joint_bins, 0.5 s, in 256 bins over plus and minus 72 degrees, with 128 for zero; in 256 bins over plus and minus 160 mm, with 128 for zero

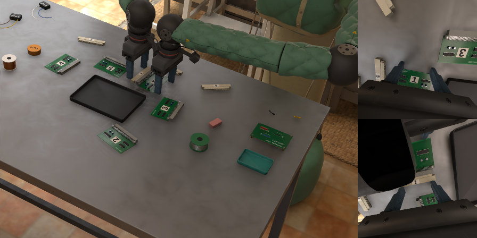R joints 92 53 -101 110 -92 81 147, 736 -264 18, 0 0 -100, 100 0 0, 66. L joints 85 14 -92 94 84 -86 -9, 734 -156 12, 0 -1 -100, 100 1 0, 66. Torso joints 606. Camera 2033 610 1153, -67 -36 -65, -54 83 10

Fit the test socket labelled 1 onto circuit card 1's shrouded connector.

127 127 129 128 129 126 128 153 127 127 129 127 128 130 128 153 128
